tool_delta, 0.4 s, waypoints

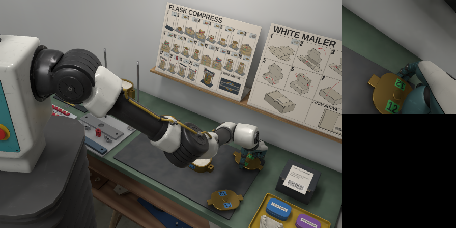R 344 912 954, 0 100 0, 65 0 76, 79, tips 15 -1 125, 24 93 125, 7 93 125, -10 40 64, -21 40 58. Base. Camera 934, 3 59 80, 100 -5 0

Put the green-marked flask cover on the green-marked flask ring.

R502500490500500500484t501529499i499483500m499484498r500500496l500500497 B500500500
